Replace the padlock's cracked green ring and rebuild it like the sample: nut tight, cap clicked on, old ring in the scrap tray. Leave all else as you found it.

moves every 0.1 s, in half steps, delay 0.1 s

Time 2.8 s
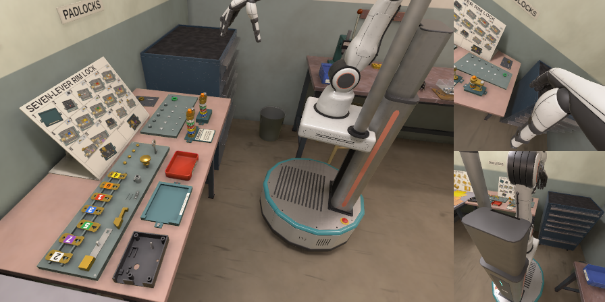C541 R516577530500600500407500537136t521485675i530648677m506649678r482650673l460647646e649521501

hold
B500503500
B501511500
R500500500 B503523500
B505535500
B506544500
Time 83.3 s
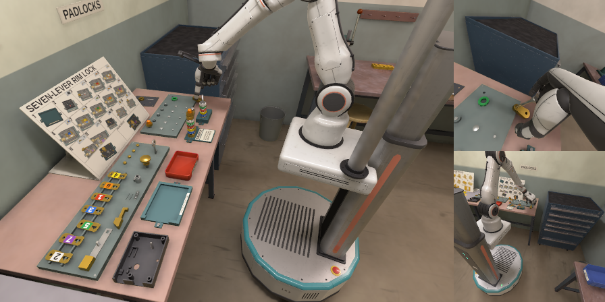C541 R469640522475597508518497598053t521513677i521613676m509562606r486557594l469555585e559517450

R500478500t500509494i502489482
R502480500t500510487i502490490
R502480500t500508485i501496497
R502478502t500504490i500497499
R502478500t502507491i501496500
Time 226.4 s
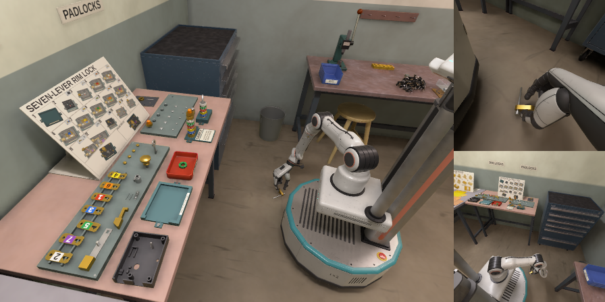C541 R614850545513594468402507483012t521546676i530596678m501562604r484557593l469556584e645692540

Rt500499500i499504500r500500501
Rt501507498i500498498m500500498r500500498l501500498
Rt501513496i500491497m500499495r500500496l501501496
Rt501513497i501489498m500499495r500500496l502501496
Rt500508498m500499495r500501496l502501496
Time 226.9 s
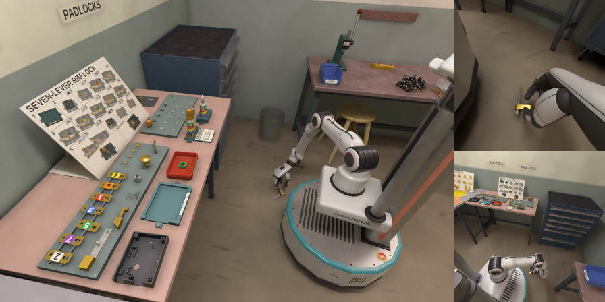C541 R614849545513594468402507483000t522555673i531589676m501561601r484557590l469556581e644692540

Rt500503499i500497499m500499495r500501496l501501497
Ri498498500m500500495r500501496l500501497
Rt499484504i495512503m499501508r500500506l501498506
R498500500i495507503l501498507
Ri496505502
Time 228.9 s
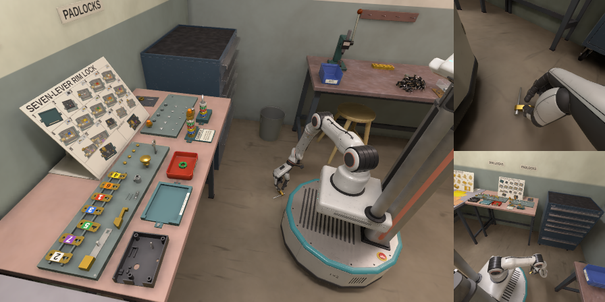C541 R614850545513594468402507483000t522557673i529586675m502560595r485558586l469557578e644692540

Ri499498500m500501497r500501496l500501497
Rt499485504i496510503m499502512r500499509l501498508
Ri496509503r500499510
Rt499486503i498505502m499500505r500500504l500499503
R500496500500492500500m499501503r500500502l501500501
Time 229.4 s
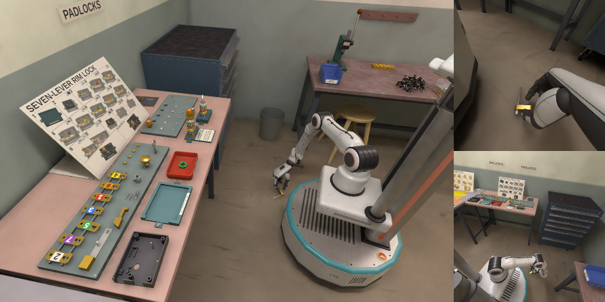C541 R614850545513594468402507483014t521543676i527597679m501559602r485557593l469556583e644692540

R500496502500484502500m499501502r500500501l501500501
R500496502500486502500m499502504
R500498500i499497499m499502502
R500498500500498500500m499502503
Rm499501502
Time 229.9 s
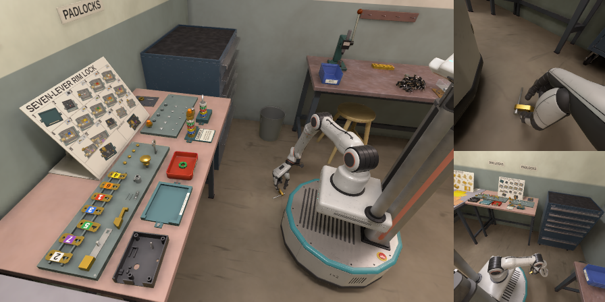C541 R614849545514594469403506475016t521540677i528596678m501559602r485557594l470555584e643693540

Rm499501502
Rr499500500
Rm499502503
Ri499498500m499501502
Rm500502502r499500500
Rr500501500
Rr500501500
Rr501500500
Rr500499500
Rr499500500
Ri499497500m499502503
Rm499501502
hold
R500502500i499496499
R502510498499502504500m500502502
R504516497497504507500
R506520497499504506500
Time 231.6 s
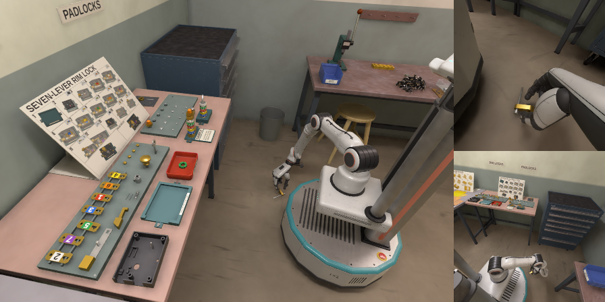C541 R614851545512594468403504475016t521540677i529596679m500559602r484557594l469556585e645696540

R502522498499504506500
R500518500
R500514500
R500510500
R500510500
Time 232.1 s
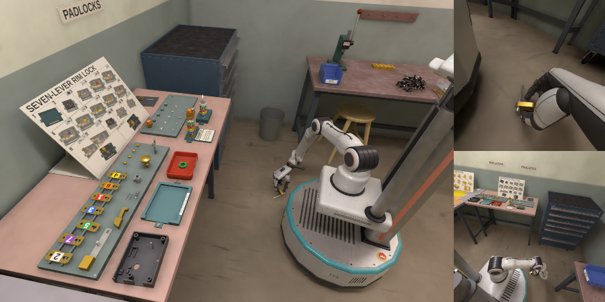C541 R614856545509594467403501478016t521540677i529596679m500559602r484557594l469556585e646702539

R500508502i499497500
R500508500
hold
Ri499497499
hold
hold
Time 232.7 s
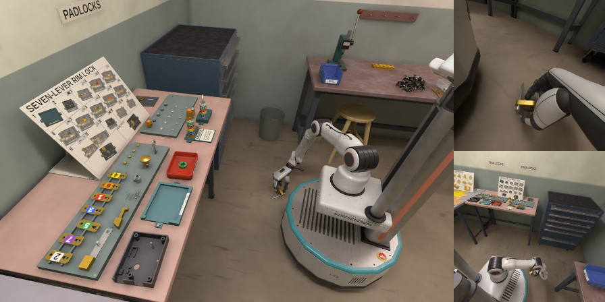C541 R614858545509594467403501478016t522541676i530596679m500559602r484557594l469556585e646703539

R502502498t499499500i500497500
hold
hold
Rt498499500
hold
Rt498498500
Rt498498501
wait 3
R500500498t499501500i498501499m501502503
R500498498t499504500i497498499
Rt500505500i498499500
Rt500506500i498500500m500502502
R500498500t500505500i499499500
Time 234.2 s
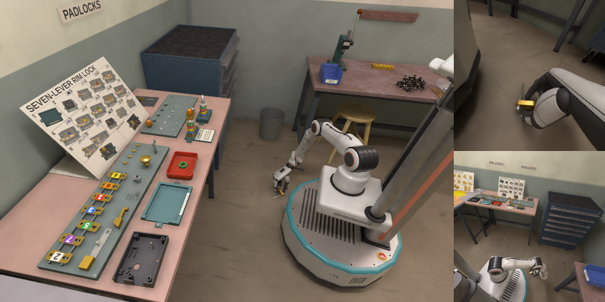C541 R614857545509594467403501478015t521543677i529599679m501560603r484557594l469556585e646703539

Rt500506499i499498499
Rt500505499i499498499
Rt500504500
Ri499500500
Rt500503500
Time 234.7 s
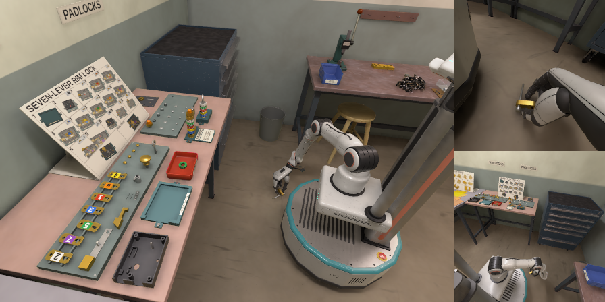C541 R614857545509594467403501478007t522551677i530599678m501561604r484557594l469556585e646703539

Rt500504500i499505500
hold
Rt500503500i499504500
Rt500504500i499504500
Ri499504500
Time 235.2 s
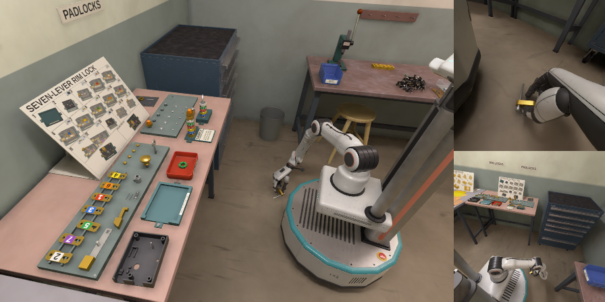C541 R614857545509594467403501478007t522555677i530606678m501561605r484557594l469556585e646703539

Rt500501499i499500500
Rt500507497i499491499m500500497r500500497l501500498
Rt501514494i500483497m500499495r500500496l501501496
Rt502518493i501480496m500499495r500500496l502501496
Rm500499495r500501496l502501496
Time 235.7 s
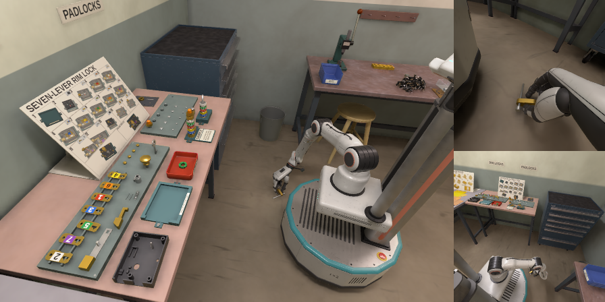C541 R614857545509594467403501478000t522566673i529597677m501561601r484557591l469556582e646703539

Rt502511496i499489498m502499495r500501496l501501497
Rt502511496i497489498m503500495r501501496l501501497
Rt503512495i497489497m504500495r501501496l500501497
Rt503513495i497488497m503501496r500501496l500501497
Ri498487497m502501497r500501496l500501497
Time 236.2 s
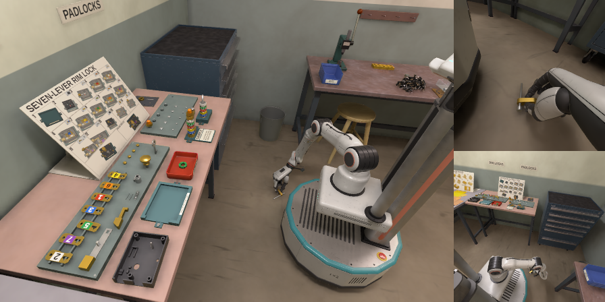C541 R614857545509594467403501478000t521567673i527596677m506560592r485558584l468558576e646703539

Ri498487497m502502498r500501496l501501497
Rt504514495r500502497
Rm501502498
Rt504515494i500486496r500502499
R500498498m501501499
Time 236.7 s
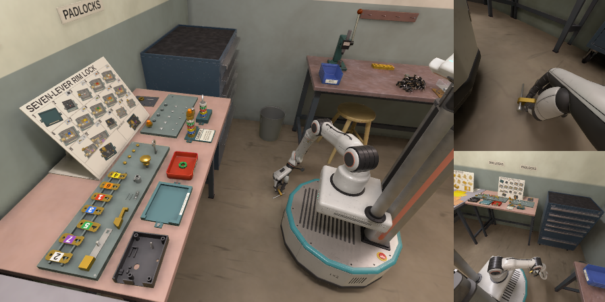C541 R614857545508594467403501478000t520567674i525596677m508563589r485560580l469560573e647703539

R500494498i501486496
R500484500501500496500t503515494i500485496
R498472500504502489500
R496464501508502485500
R495460497509502482500
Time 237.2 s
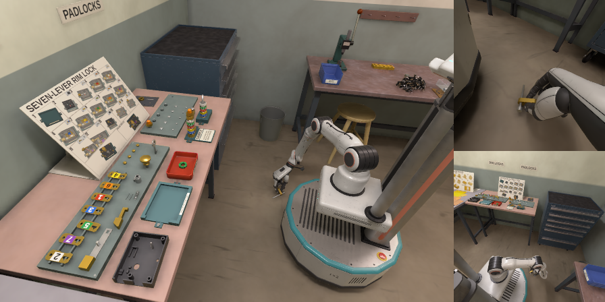C541 R614853545513594469403507479000t519567674i523596677m509564589r485561580l469559573e643694540

R495458497510502484500
R496464499508502485500
R496474501506502487500
R498486500
hold
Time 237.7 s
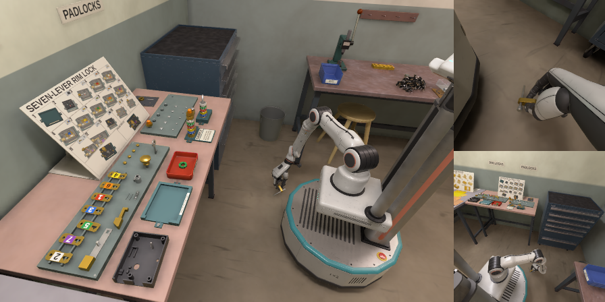C541 R614845545526594476404521482000t519567674i523596677m509564589r485561580l469559573e638682539

hold
Rt503515494
hold
hold
hold
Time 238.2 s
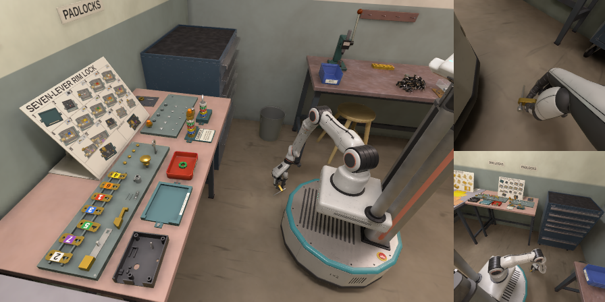C541 R614845545526593476404521481000t519567674i523596677m509564589r485561580l469559573e638682539

R496486503500498500500
R495476505500494498500t502515494i501484496
R489462510502492498500
R486450514501490496500
R483436521503488495500
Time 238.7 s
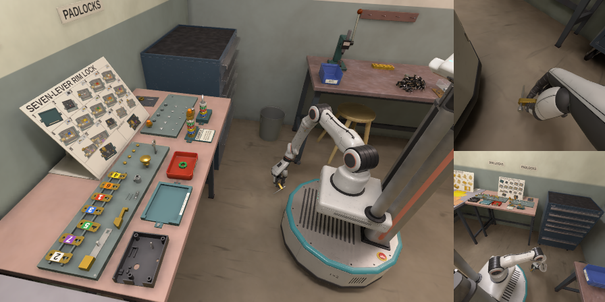C541 R612838547529593478406523476000t518567674i522596677m509564589r485561580l469559573e635675537

R481428521503486493500
R478418524505482493500
R474410527505480491500
R474406529507480491500
R474408529509478490500
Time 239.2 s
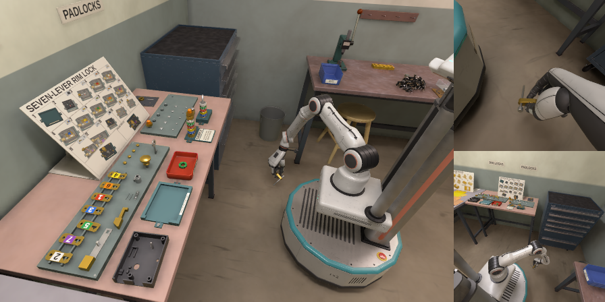C541 R606813556538592491414532461000t517567674i522596677m509564589r485561580l469559573e629658531

R472408527509478490500
R472408527511478492500
R472408529511478492500t502515495i502483496
R470410527511480492500
R470410527513480492500
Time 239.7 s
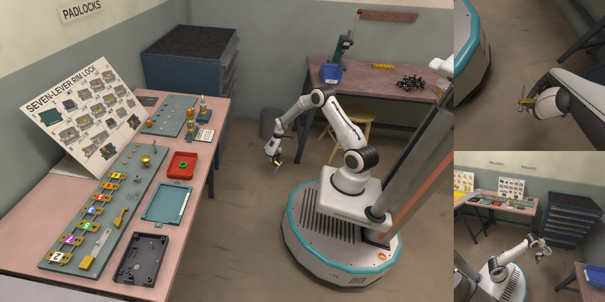C541 R599791564544590508424541450000t516567674i523596677m509564589r485561580l469559573e625642521

R470410525515480491500t503517493i502482495
R470408525515478491500
R469410523515478493500
R467412522515480493500
R466412518515482493500
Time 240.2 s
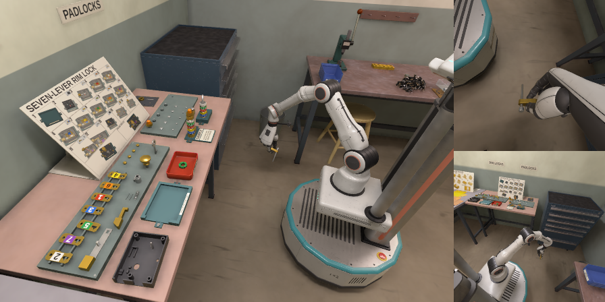C541 R590764572545583531439555442000t516568674i523596677m509564589r485561580l469559573e623629509

R466408518515482493500
R466408518515480493500
R466410516515480495500
R465412512515482495500
R465412510517482495500
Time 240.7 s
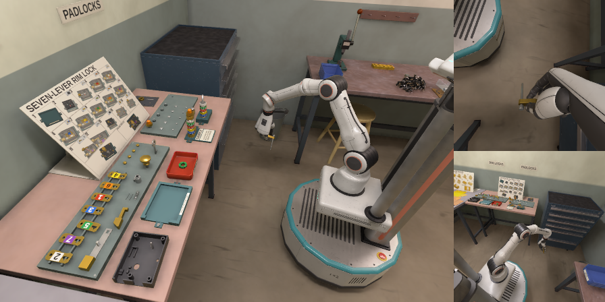C541 R581742577541577549451564441000t516568674i523596677m509564589r485561580l469559573e624620499

R463410508517482495500
R464410504515484495500
R462410502516484497500
R464412502516482497500
R464410500516482497500
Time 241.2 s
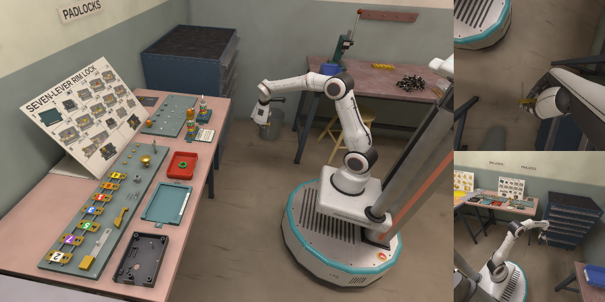C541 R570717580533566567463575445000t516568674i523596677m509564589r485561580l469559573e625614489

R463410496516484497500
R464410492518484497500
R464412490518484497500
R464412488516484499500
R463414484514484500500
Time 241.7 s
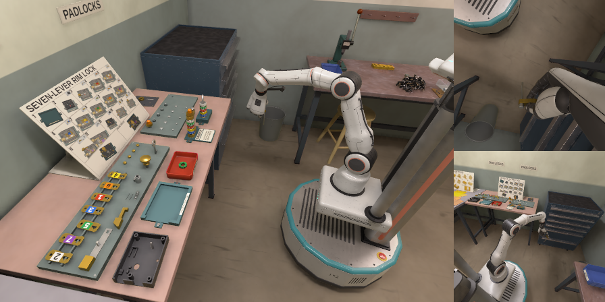C541 R560693578522555581473583451000t516568674i523596677m509564589r485561580l469559573e628609480

R461412482516484499500
R462416480516484499500
R464416476516484499500
R463414474514484500500
R463416472514484500500
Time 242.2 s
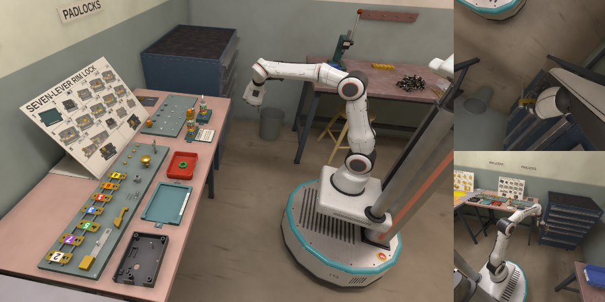C541 R547667572507541591481590461000t516568674i523596677m509564589r485561580l469559573e631606473

R462418468514484502500
R462420464514482502500
R461420462514482502500
R461422458512482502500
R458426456512482502500
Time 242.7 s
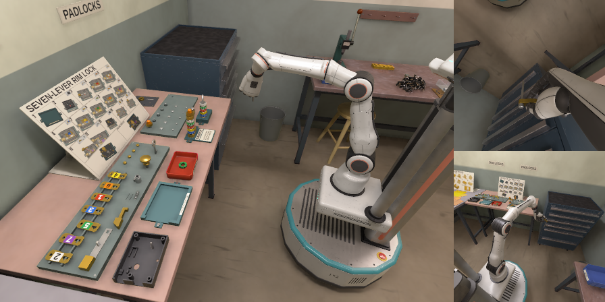C541 R536647563492531595485594468000t516568674i523596677m509564589r485561580l469559573e633603467

R458428454512482502500
R459434450512480502500
R459436446512478502500
R456438442511480502500
R456442440511480502500
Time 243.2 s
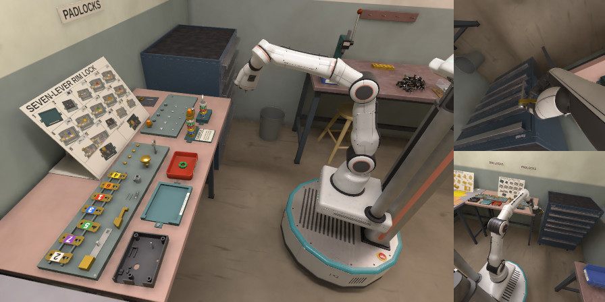C541 R523628549474520594488596476000t516568674i523596677m509564589r485561580l469559573e634602462

R453450437511478502500
R453454435509478505500
R450460431509476505500
R452464429507476503500
R452472427507478503500
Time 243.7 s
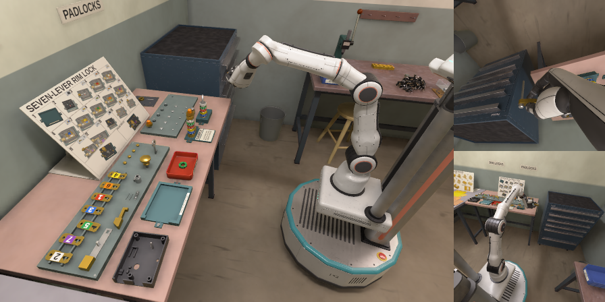C541 R508616530454512588490598482000t516568674i523596677m509564589r485561580l469559573e634602458

R450478427507478503500
R449484425505476503500
R451486423505476503500
R453492423503478504500
R455498422502478502500
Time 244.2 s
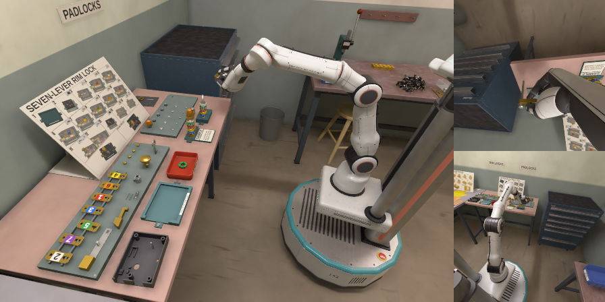C541 R491613506436507576492598484000t515568674i523596677m509564589r485561580l469559573e631603455

R458500430502480502500
R466504439500482502500
R474504452500486502500
R482502462500490502500
R488502474498492502500
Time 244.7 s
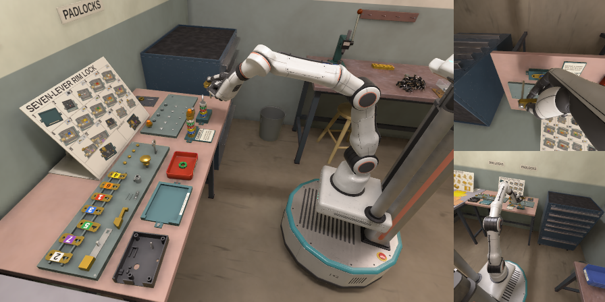C541 R483614491427506568493598484000t515568674i523596677m509564589r485561580l469559573e628604452

R493500483498494500500
R499498492500496500500
hold
hold
hold
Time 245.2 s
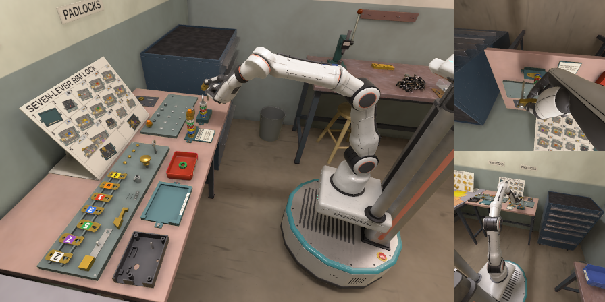C541 R482614489425506566493598483000t515568674i523596677m509564589r485561580l469559573e628604452

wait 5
R504496501
hold
R505496503
hold
hold
hold
R500502498496498501500
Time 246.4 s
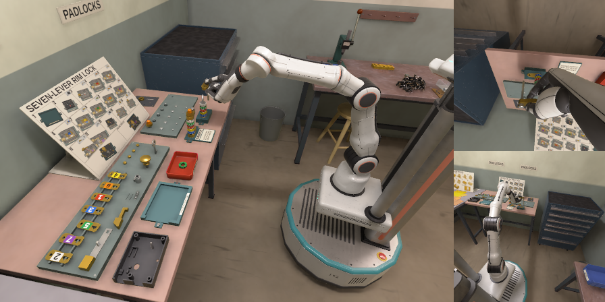C541 R482614489425506566493598483000t515568674i523596677m509564589r485561580l469559573e629604452

R495508495494498501500
R493510495494498501500
R493510495492498503500
R495508497492498503500
R498510498494498501500
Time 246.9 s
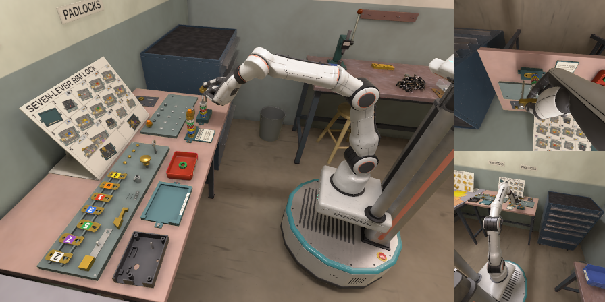C541 R480618487424509564492597476000t515568674i523596677m509564589r485561580l469559573e628604452

R500508500
R502506500
hold
R504498501
hold
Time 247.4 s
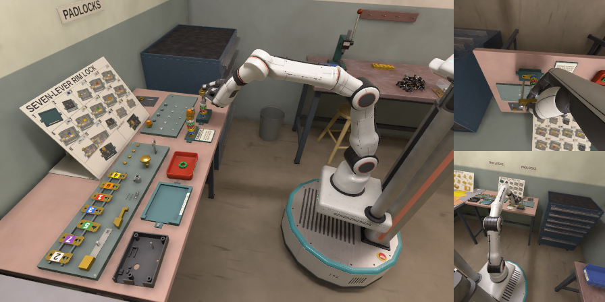C541 R479620487423510563492597475000t515568674i523596677m509564589r485561580l469559573e628604452

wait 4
R502500502
R502504502
R502506500
R502504500
R502502502
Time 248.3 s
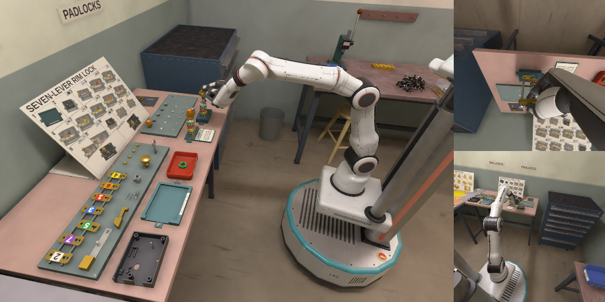C541 R479621487423510563492597475000t515568674i523596677m509564589r485561580l469559573e628604452

hold
hold
R504496499
hold
hold
hold
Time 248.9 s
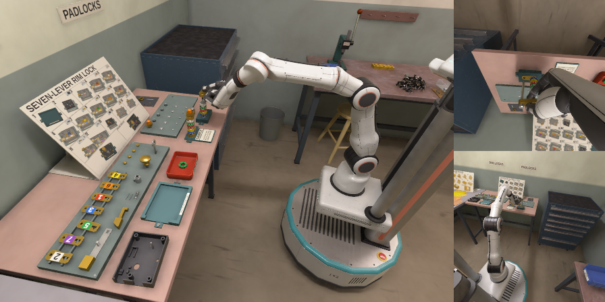C541 R479622487423510563492597475000t515568674i523596677m509564589r485561580l469559573e629604452

R502500502
R502504502
R504506501
R504506499
R504506499
R502504502
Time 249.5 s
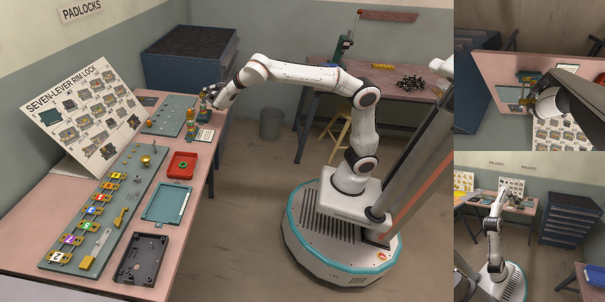C541 R479624487423510563492597475000t516568674i523596677m509564589r485561580l469559573e629604452

R502500502
hold
hold
hold
hold
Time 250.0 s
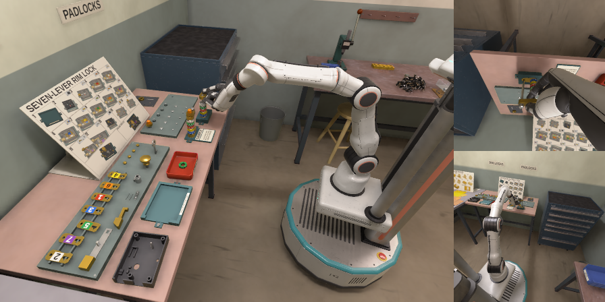C541 R479625487423510563492597475000t515568674i523596677m509564589r485561580l469559573e629604452

R502500502t502509497i501491498
Rt500499500i500499500
R502500502i500501500
R502500502t500499500i500502500
Rt500499500i500502500
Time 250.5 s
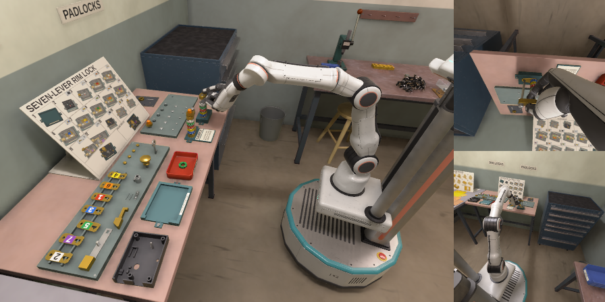C541 R479625487423510563492597475000t515566675i523598677m509564589r485561580l469559573e629604452

R502500502t500498500i500503500
R502500502t502488501i499508500m500499506r500499502l501498503
Rt504481502i498510501m500499508r500497509l500498504
Rt504479502i498511501m500500508r500499507l501497508
Rt503486501i498511501m500500508r500499504l500499505
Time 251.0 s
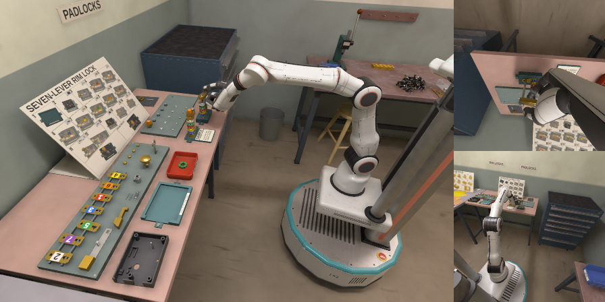C541 R480625488423510563492597476014t519547676i522602678m509563597r486558587l469557578e630604452

Rt502493500i498511500m500499508r500500503l500500504
Ri498511501r500500503l501500502
Ri498511501r500500503l501500502
Ri498512501m500500501r500500503l501500502
Rm500500501
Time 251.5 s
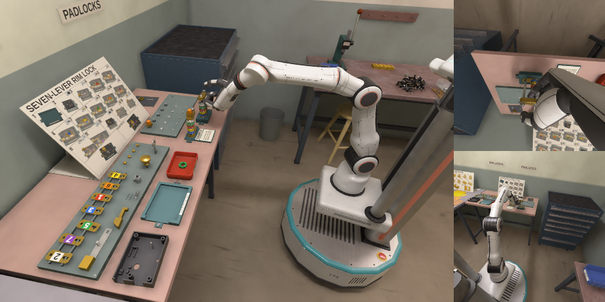C541 R480624488423510563492597476021t521540676i521604678m509561604r486558592l469556583e630604452

Ri498512500r500499502l501499502
Ri498513500
Rr500499501
hold
Ri499513501
Ri499514501
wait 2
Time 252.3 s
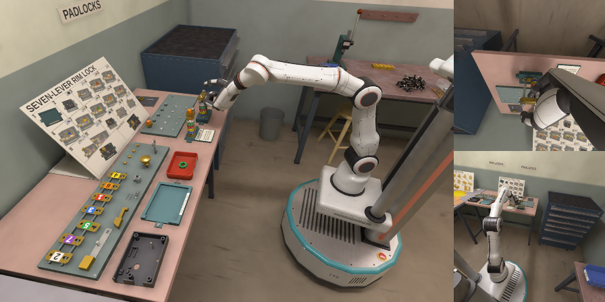C541 R480624488423509563492597476022t521540676i522606678m509561605r486557594l470555585e630604452

Ri498514500
hold
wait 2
Ri498515500
hold
hold
